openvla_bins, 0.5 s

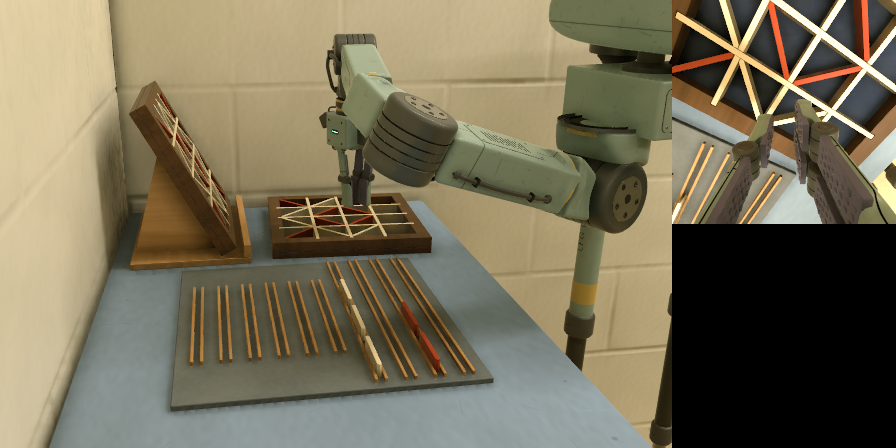R 32 -51 1288, 0 94 33, 78 -21 59, 18. Base. Camera 1281, 0 -95 -32

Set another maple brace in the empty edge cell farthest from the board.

122 158 41 128 172 145 38 128 128 128
